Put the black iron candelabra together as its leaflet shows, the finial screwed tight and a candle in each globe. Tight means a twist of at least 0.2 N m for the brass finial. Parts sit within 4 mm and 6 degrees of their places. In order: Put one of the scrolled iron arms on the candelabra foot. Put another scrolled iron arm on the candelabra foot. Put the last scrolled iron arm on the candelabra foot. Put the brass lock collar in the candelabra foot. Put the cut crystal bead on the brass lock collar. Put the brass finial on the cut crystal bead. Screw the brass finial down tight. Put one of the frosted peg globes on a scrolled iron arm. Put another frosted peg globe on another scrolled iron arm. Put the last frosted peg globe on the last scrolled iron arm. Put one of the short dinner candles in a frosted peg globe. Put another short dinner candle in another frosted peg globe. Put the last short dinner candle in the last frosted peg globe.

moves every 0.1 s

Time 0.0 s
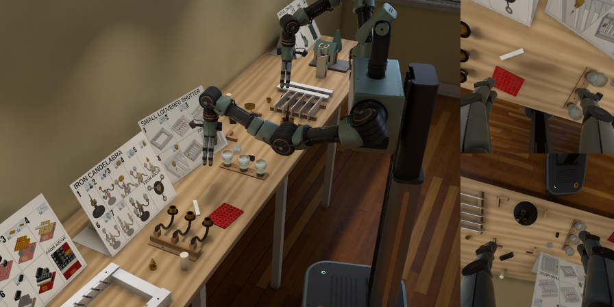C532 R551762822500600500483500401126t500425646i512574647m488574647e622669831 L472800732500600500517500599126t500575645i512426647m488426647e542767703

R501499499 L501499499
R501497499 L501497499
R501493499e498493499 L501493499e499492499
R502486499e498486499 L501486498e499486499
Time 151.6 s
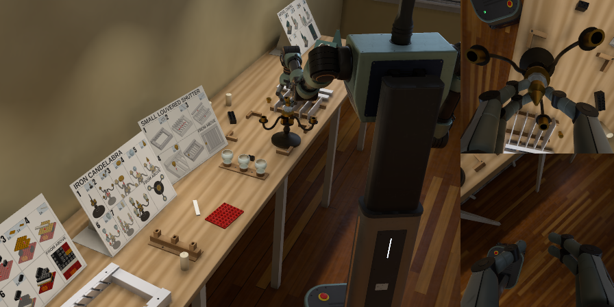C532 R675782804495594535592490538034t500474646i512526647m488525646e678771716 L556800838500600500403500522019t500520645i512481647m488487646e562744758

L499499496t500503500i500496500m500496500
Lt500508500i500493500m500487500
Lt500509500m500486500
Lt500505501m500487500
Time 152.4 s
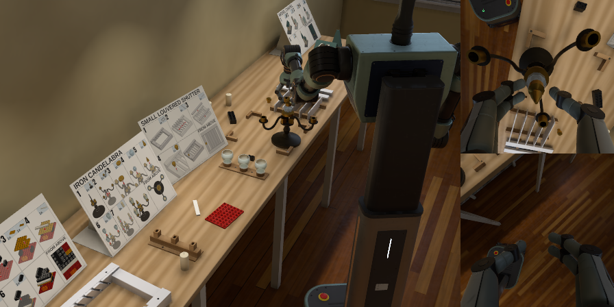C532 R675782804495594535592490538034t500474646i512526647m488525646e678771716 L556798838499600503403499522037t500528645i512474647m488473646e563745757

L498470492508495500500
L496470487507489500500
L492480481505480500500
L490492476503474499500
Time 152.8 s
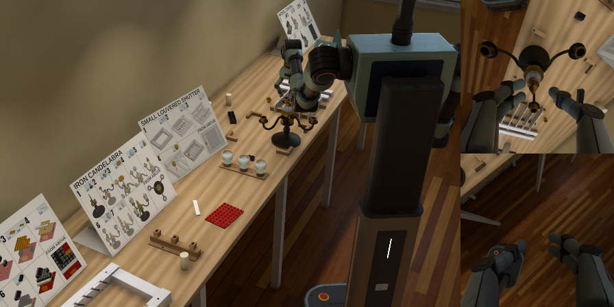C532 R675782803495594535592490538034t500474646i512526647m488525646e678771716 L554788832497599513400497502036t500527645i512474647m488474646e562752750

L489498473503471498500
L489499472503470498500
L488499471503469498500
L489498472503470498500
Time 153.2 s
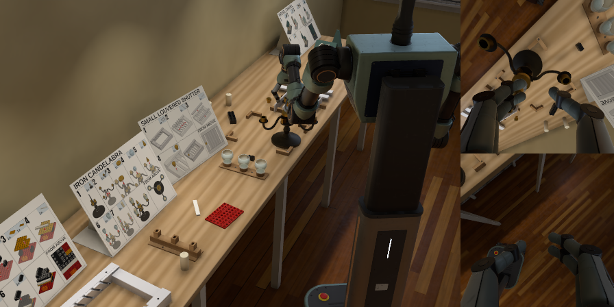C532 R675782803495594535592490538034t500474646i512526647m488525646e678771716 L549788822494599516408501460036t500527645i512474647m488474646e558759740

L489498473504470497500
L489499473504470497500
L488499472504470497500
L489498472505470497500
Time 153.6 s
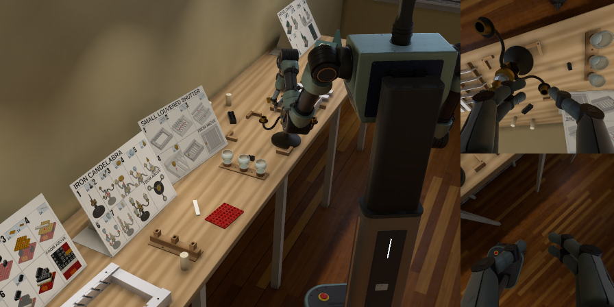C532 R675782803495594535592490538034t500474646i512526647m488525646e678771716 L545787812491598518429507430036t500527645i512474647m488474646e553764729

L489498472505470496500
L489499472505470496500
L488499472505470496500
L489498473506470496500
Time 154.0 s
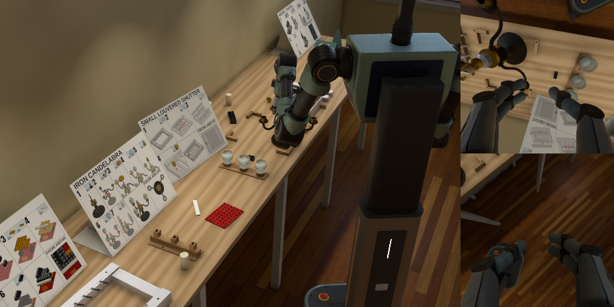C532 R675782803495594535592490538034t500474646i512526647m488525646e678771716 L539787800488597522470517406036t500527645i512474647m488474646e546766717

L489498473506470495500
L489499473506471495500
L489499472507470494500
L489499473507471494500
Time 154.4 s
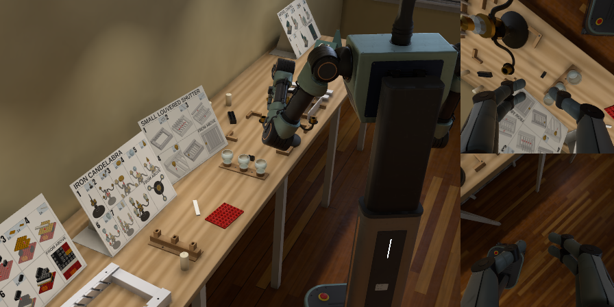C532 R675782803495594535592490538034t500474646i512526647m488525646e678771716 L534787789485595526512527405036t500527645i512474647m488474646e534764704

L490501474507471494500
L490503475506471494500
L491506478506470493500
L492510480507470493500
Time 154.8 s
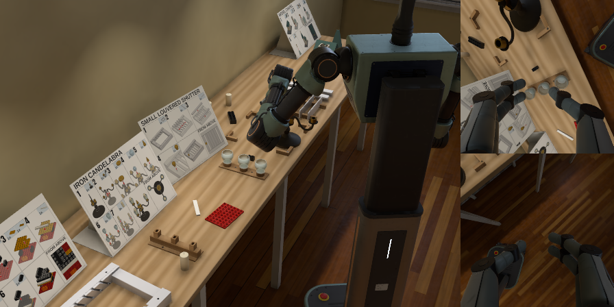C532 R674782803495594535592490538034t500474646i512526647m488525646e678771716 L530789780482595527551532420036t500527645i512474647m488474646e521756692

L494514483506471492500
L495516484506471492500
L495519487506471492500
L496522489506471492500
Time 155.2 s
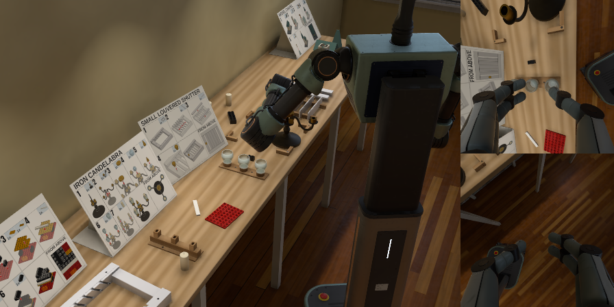C532 R674782803495594535592490538034t500474646i512526647m488525646e678771716 L527796774481594528582531451036t500527645i512474647m488474646e515750683

L497525491505471491500
L497526492505471491500
L498527492505472491500
L497527491505471491500
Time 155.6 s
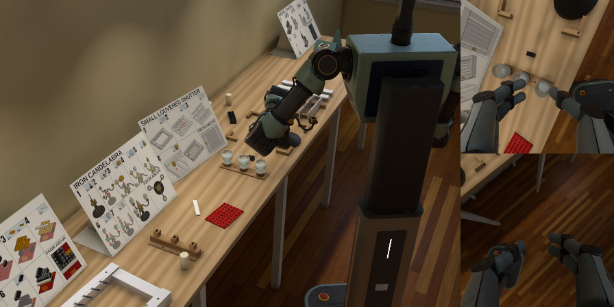C532 R674782803495594535592490538034t500474646i512526647m488525646e678771717 L526806772482595527596522484036t500527645i512474647m488474646e518752678

L498527491505471491500
L497526492505471492500
L498526492505472492500
L497526491505472492500
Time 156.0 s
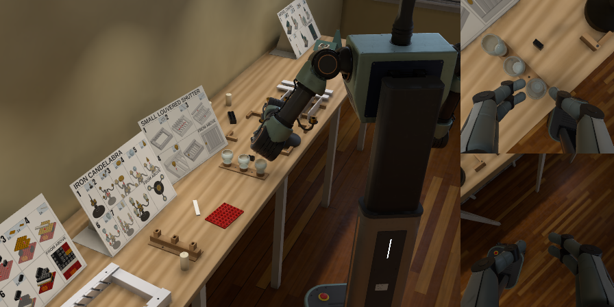C532 R674782803495594535592490538034t500474646i512526647m488525646e678771717 L525819768483595526595508531036t500527645i512474647m488474646e523754675

L498521493504476493500
L498516494503482495500
L499510496502488497500
L500506497501493498500
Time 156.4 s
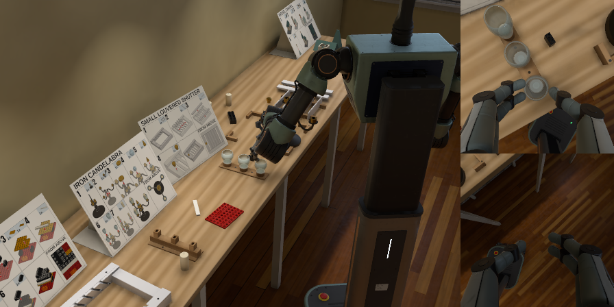C532 R674782803495594535592490538034t500474646i512526647m488525646e678771717 L524825766483595526585500552036t500527645i512474647m488474646e526756673

hold
L501500499500499500500
hold
hold
Lt500504500i500496499m500495500
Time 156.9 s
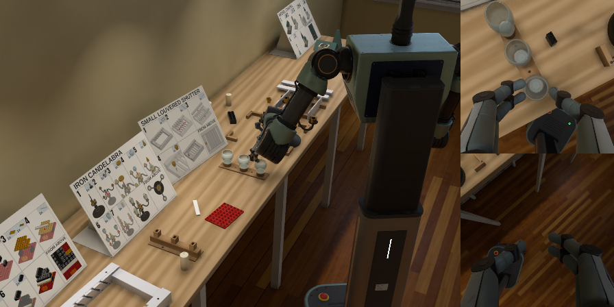C532 R674782803495594535592490538034t500474646i512526647m488525646e678771717 L524826766483595526584500554036t500527645i512474647m488474646e527756673

Lt500513500i500488499m500487500
Lt500516500i500485499m500484500
Lt500512500i500488500m500488500
hold
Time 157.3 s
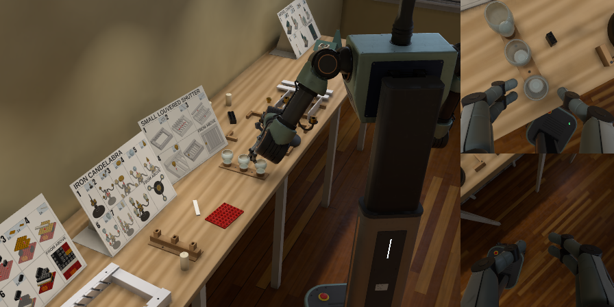C532 R674782803495594535592490538034t500474646i512526647m488525646e678771717 L524826766483595526584500554065t500542645i512460646m488460646e527756673

hold
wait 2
L500508499
L500517499
L501521499
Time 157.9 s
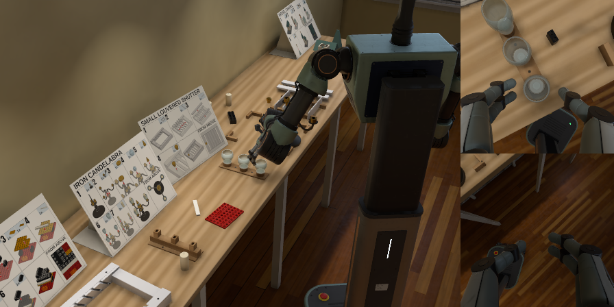C532 R674782803495594535592490538034t500474646i512526647m488525646e678771717 L524830766483595526584500554067t500543645i512459646m488459646e529758673

L501518500
L500514500
L500510499
hold
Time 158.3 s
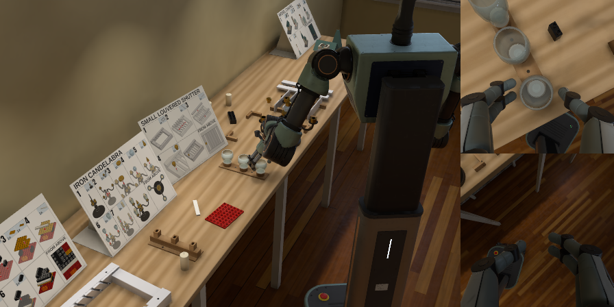C532 R675782803495594535592490538034t500474646i512526647m488525646e678771717 L524836766483595526584500554067t500543645i512459646m488459646e533760674

L501500499
L501499499
hold
Lt500496500i500504500m500504500
Lt500495500i500505500m500505500
Lt500495500i500505500m500505500
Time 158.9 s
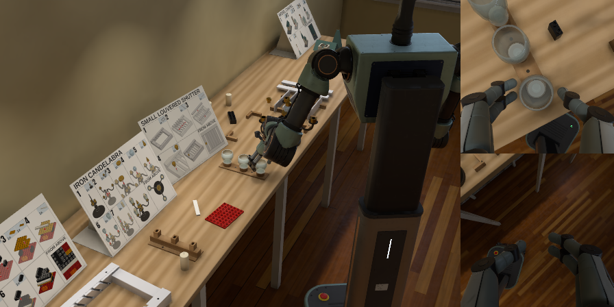C532 R674782803495594535592490538034t500474646i512526647m488525646e678771717 L524836766483595526584500554064t500541645i512460646m488460646e533760674

Lt500495500i500505500m500505500
Lt500495500i500505500m500505500
Lt500495500i500505500m500505500
Lt500495500i500505500m500505500
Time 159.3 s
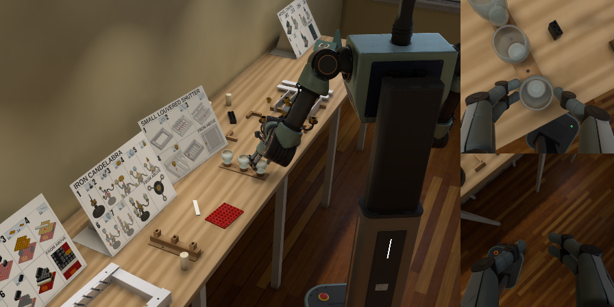C532 R674782803495594535592490538034t500474646i512526647m488525646e678771717 L524836766483595526584500554051t500535645i512466647m488466646e533760674

Lt500495500i500505500m500505500
Lt500501500i500499500m500505500
Lt500498500i500502500m500501500
Lt500493498i500505499m500504499
Lt500487497i500509498m500507498
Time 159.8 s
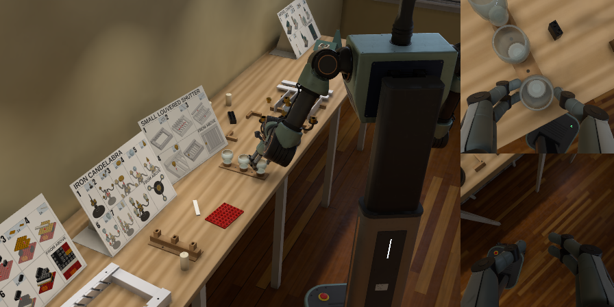C532 R674782803495594535592490538034t500474646i512526647m488525646e678771717 L524836766483595526584500554049t500534646i512467647m488469647e533760674

L501498499t500486497i500510498m500509498
L501491499i500510498
L501482499
L503470501501501500500m500509498
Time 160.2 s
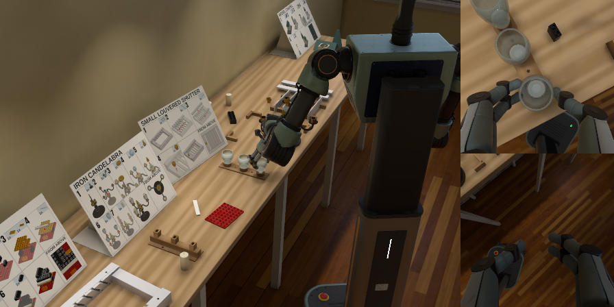C532 R674782803495594535592490538034t500474646i512526647m488525646e678771717 L524833766483595526584500554046t500532645i512468646m488469646e532759673

L506463504500504500500
L517462514499514502500
L529466524498523503500
L536468530499527504500
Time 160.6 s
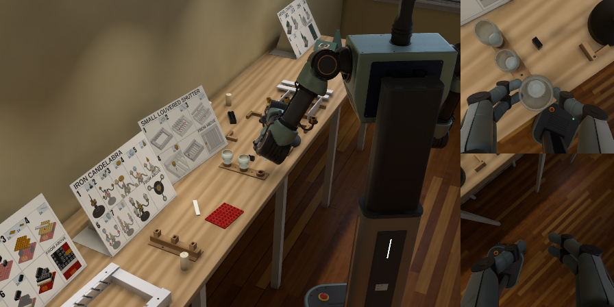C532 R674782803496594535592490538034t500474646i512526647m488525646e678771717 L530819771486595528592503538046t500532645i512468646m488469646e530759676

L538469531499528504500
L538469531499529505500
L537470530499529505500
L537470531500529505500
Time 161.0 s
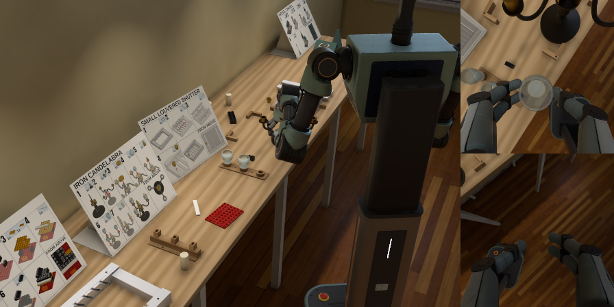C532 R675782803495594535592490538034t500474646i512526647m488525646e678771717 L545807785492595531600509499046t500532645i512468646m488469646e547769689

L537470531501529505500
L537471530501529505500
L537471530502529505500
L530476525502524505500
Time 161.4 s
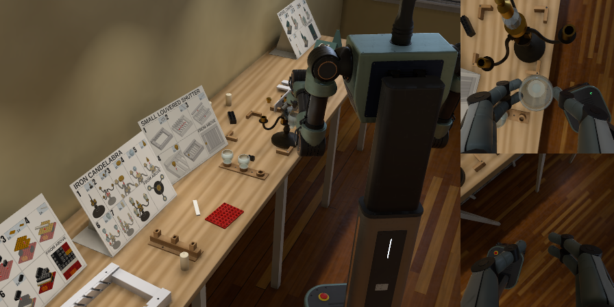C532 R675782803496594535592490538034t500474646i512526647m488525646e678771716 L561795798498594534590516459046t500532645i512468646m488469646e566772704

L524480520502519504500
L516486513501513503500
L510490508501508502500
L505495503501504501500
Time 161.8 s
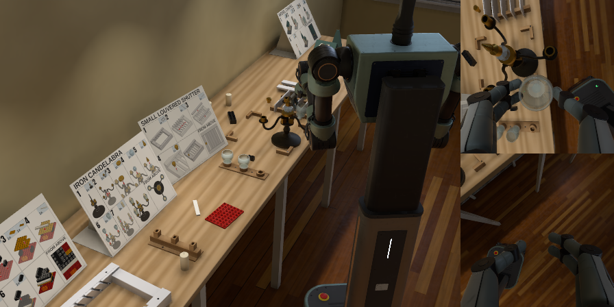C532 R675782803495594535592490538034t500474646i512526647m488525646e678771716 L568789804501593536579521442046t500532645i512468646m488469646e576770712

hold
hold
hold
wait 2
L499499498
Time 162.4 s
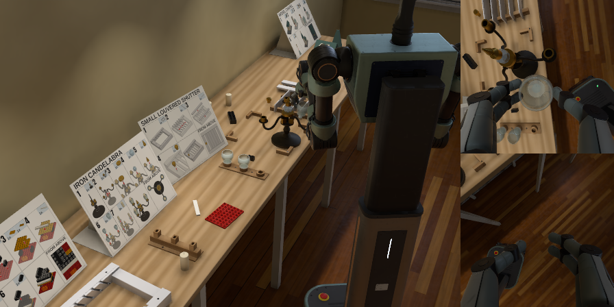C532 R675782803495594535592490538034t500474646i512526647m488525646e678771716 L569789805501593536578522441046t500532645i512468646m488469646e576770713

hold
hold
L500499499
hold
L502500501
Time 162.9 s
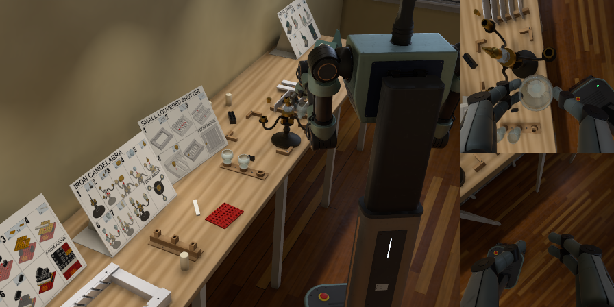C532 R675782803495594535592490538034t500474646i512526647m488525646e678771716 L569789804501593536578522441046t500532645i512468646m488469646e576770712

L509502509498500497500
L518504519496500494500
L527507529494500491500
L531509533493501490500
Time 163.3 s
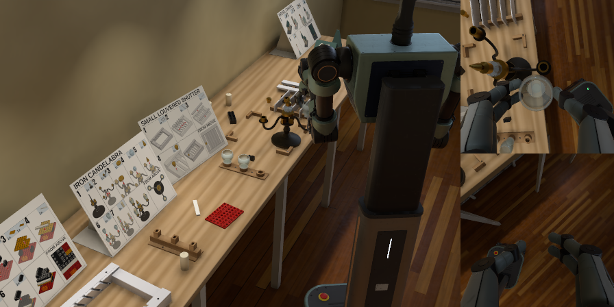C532 R675782803495594535592490538034t500474646i512526647m488525646e678771716 L577792813510595530580511440046t500532645i512468646m488469646e578768721

L526509527494501491500
L517509517496500494500
L509508507
L503506501
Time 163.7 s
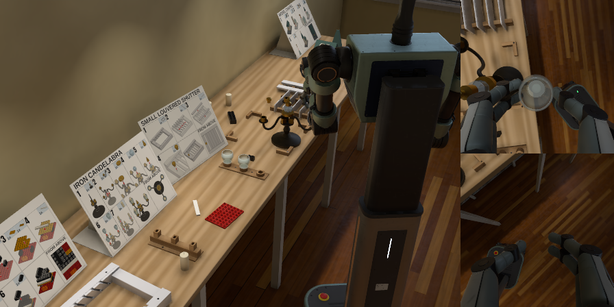C532 R675782804495594535592490538034t500474646i512526647m488525646e678771716 L583796820517595525580502440046t500532645i512468646m488469646e579764730

L500503498
hold
hold
hold
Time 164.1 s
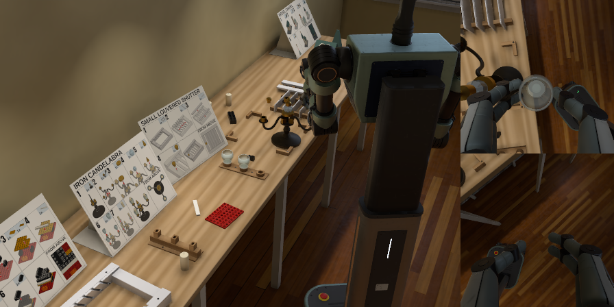C532 R675782803495594535592490538034t500474646i512526647m488525646e678771716 L584797820517595525580502440046t500532645i512468646m488469646e579764729

L500500499501500499500
L500502499
L500504499
L500505499
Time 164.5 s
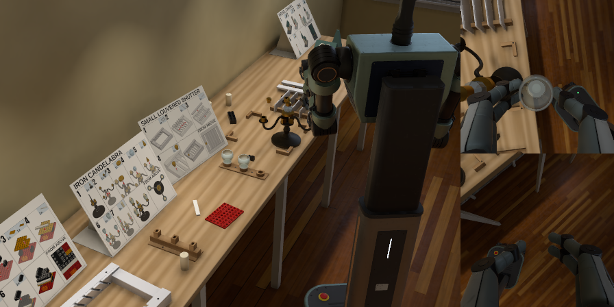C532 R675782803495594535592490538034t500474646i512526647m488525646e678771716 L584798820518595526580502440046t500532645i512468646m488469646e578765729

L500507499
L500507499
L500507499
L500505499
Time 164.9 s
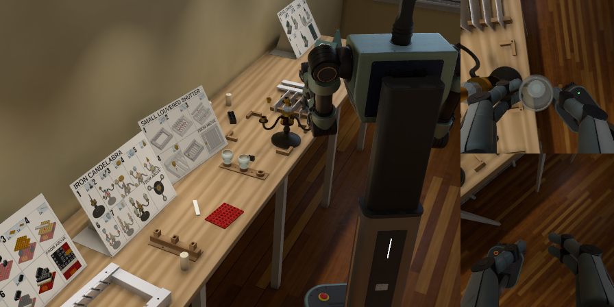C532 R675782803495594535592490538034t500474646i512526647m488525646e678771716 L584802820518595526580502440045t500531645i512468646m488469646e578765728

L500503499
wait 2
Lt500491498i500508499m500507499
Lt500497500i500503500m500502500
Lt500501500i500499500m500499500
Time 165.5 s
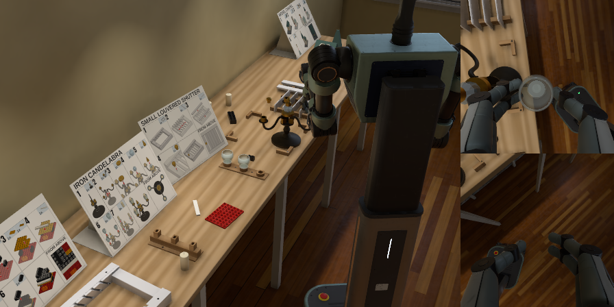C532 R675782803495594535592490538034t500474646i512526647m488525646e678771716 L584802820518595526580502440046t500531645i512468647m488469646e578765728

Lt500502500i500498500m500498500
Lt500503500i500497500m500497500
Lt500504500i500496500m500496500
Lt500507500i500494500m500493500
Li500496500
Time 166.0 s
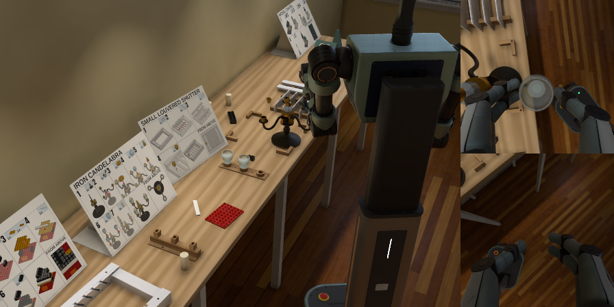C532 R675782803495594535592490538034t500474646i512526647m488525646e678771716 L584802820518595526580502440056t500537645i512463647m488465646e578765728

Li500497500
hold
L500497499
L500488499
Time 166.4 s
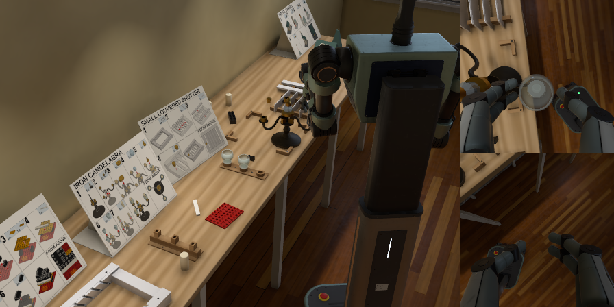C532 R675782803495594535592490538034t500474646i512526647m488525646e678771716 L584802820518595526580502440063t500540645i512461647m488461646e578765728

L499476498
L497464497500498501500
L492458494500495502500
L483457488499489504500
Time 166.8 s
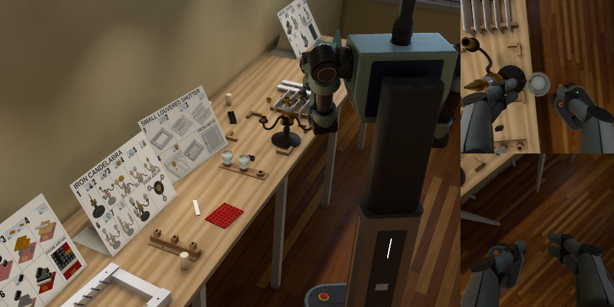C532 R675782803495594535592490538034t500474646i512526647m488525646e678771716 L581787819515595527583503444063t500541645i512461647m488461646e579764730

L473464481499484506500
L465483476499480506500
L460504473499479503500
L459521473500480501500
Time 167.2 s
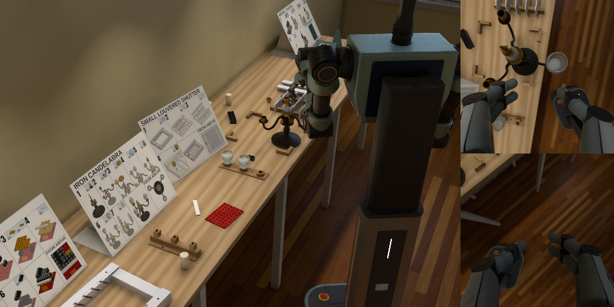C532 R675782803495594535592490538034t500474646i512526647m488525646e678771716 L567783809501596528594508468063t500541645i512461647m488461646e574766726

L460528475501482500500
L463531476501483499500
L463531475501482499500
L463531475501482499500
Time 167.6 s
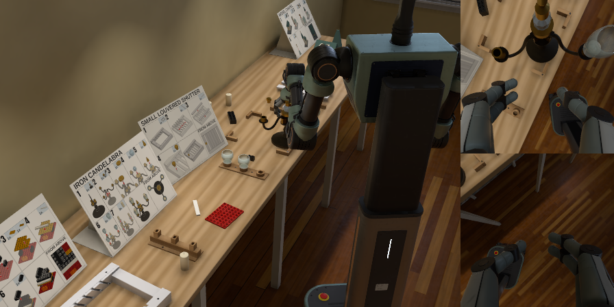C532 R675782803495594535592490538034t500474646i512526647m488525646e678771716 L552794801496596529599507490063t500541645i512461647m488461646e557770711

L464530476502483499500
L462531475502483499500
L462530475502483499500
L463531475502482499500
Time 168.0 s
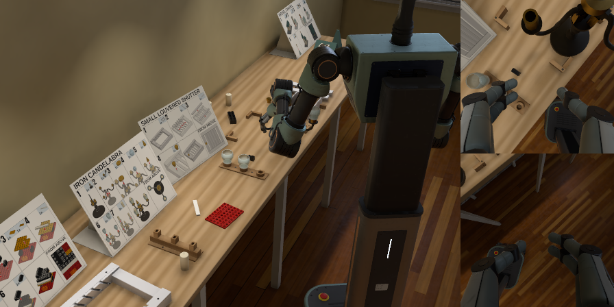C532 R674782803495594535592490538034t500474646i512526647m488525646e678771716 L535808790490595529598505517063t500541645i512461647m488461646e540767696

L464530476503483499500
L470525480503486500500
L477518484502489500500
L485512489501492500500
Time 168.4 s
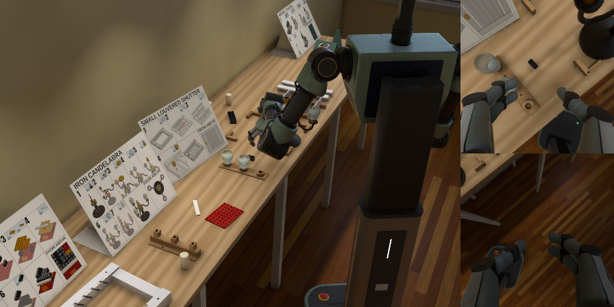C532 R674782803495594535592490538034t500474646i512526647m488525646e678771716 L524818783485594530594504535063t500541645i512461647m488461646e529761686

L491507492501495500500
L496503496
hold
hold
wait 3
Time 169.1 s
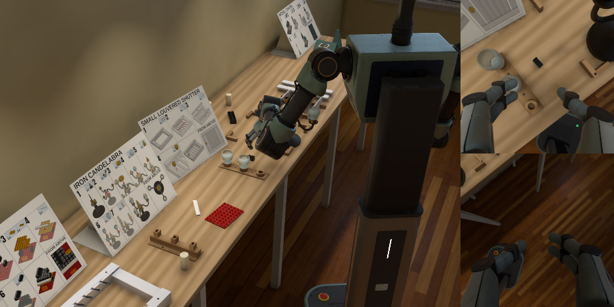C532 R674782803495594535592490538034t500474646i512526647m488525646e678771717 L521820782484594530592504539063t500541645i512461647m488461646e528760685

L502498500
hold
hold
hold
B500500502
